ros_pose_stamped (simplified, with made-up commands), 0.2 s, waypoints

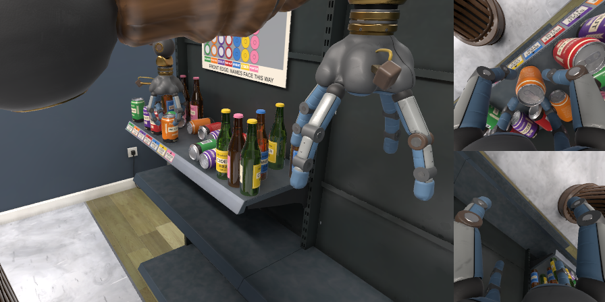R 503 -646 299, 0 0 -100, 0 100 0, 195, tips 0 -110 179, 109 0 179, 0 109 179, -109 0 179. L 638 292 101, 0 0 -100, -13 99 0, 77, tips 0 49 179, 48 0 179, 0 -48 179, -48 0 179. Base. Camera 81 -921 502, 53 76 -38, 82 -57 1
right_pose: {position: {x: 0.5032, y: -0.6463, z: 0.2986}, orientation: {x: 0.000, y: -1.000, z: -0.001, w: 0.001}}
right_gripper: {position: 0.1954}
right_thumb: {thumb_x: 0.0000, thumb_y: -0.1096, thumb_z: 0.1789}
right_index: {index_x: 0.1094, index_y: 0.0000, index_z: 0.1790}
right_middle: {middle_x: 0.0000, middle_y: 0.1094, middle_z: 0.1790}
right_ring: {ring_x: -0.1094, ring_y: 0.0000, ring_z: 0.1790}
left_pose: {position: {x: 0.6377, y: 0.2915, z: 0.1007}, orientation: {x: 0.067, y: -0.998, z: 0.001, w: 0.001}}
left_gripper: {position: 0.0769}
left_thumb: {thumb_x: 0.0000, thumb_y: 0.0485, thumb_z: 0.1788}
left_index: {index_x: 0.0479, index_y: -0.0001, index_z: 0.1790}
left_middle: {middle_x: 0.0001, middle_y: -0.0480, middle_z: 0.1787}
left_ring: {ring_x: -0.0483, ring_y: 0.0001, ring_z: 0.1789}
base: {forward: 0.0000, left: 0.0000, turn_left: 0.000}

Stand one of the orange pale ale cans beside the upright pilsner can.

right_pose: {position: {x: 0.5034, y: -0.6461, z: 0.2986}, orientation: {x: 0.000, y: -1.000, z: 0.000, w: 0.001}}
left_pose: {position: {x: 0.6382, y: 0.2915, z: 0.1003}, orientation: {x: 0.264, y: -0.964, z: 0.000, w: 0.001}}
left_thumb: {thumb_x: 0.0000, thumb_y: 0.0485, thumb_z: 0.1794}
left_index: {index_x: 0.0484, index_y: -0.0001, index_z: 0.1791}
left_middle: {middle_x: 0.0001, middle_y: -0.0479, middle_z: 0.1792}
left_ring: {ring_x: -0.0487, ring_y: 0.0001, ring_z: 0.1790}
base: {forward: 0.0000, left: 0.0002, turn_left: 0.000}
